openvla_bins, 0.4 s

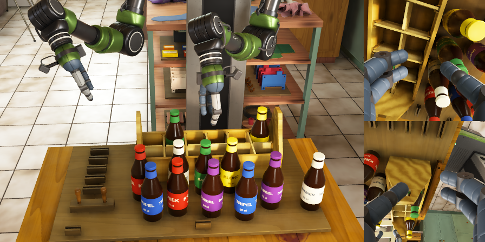R -268 -85 1273, 32 76 57, -32 -48 82, 39, tips 0 -28 146, 12 27 147, -12 27 147. L 80 -18 1247, 0 85 53, 23 51 -83, 39, tips 0 28 145, 12 -28 146, -12 -28 147. Base. Camera 1599, 0 -86 -51

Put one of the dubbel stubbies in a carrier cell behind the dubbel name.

128 128 128 128 128 128 79 128 128 128 128 128 128 128 128 128 183 153 93 126 128 128 78 128 128 128 128 128 128 128 128 128 128 128 128
